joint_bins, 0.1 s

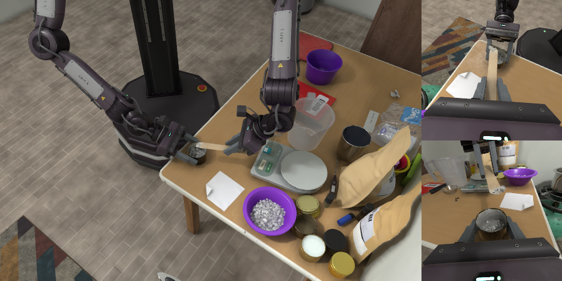R joints 30 21 -76 67 -3 12 -145, 506 92 27, 42 83 -37, 89 -46 0, 62. L joints 80 30 -119 50 -48 52 10, 557 185 105, -19 -61 -77, -93 36 -5, 23. Torso joints 542. Camera 1148 33 918, -61 10 -79, 16 99 0

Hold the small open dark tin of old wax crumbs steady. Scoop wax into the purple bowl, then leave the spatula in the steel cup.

128 128 128 128 128 128 128 130 125 136 138 132 129 121 137 0 128
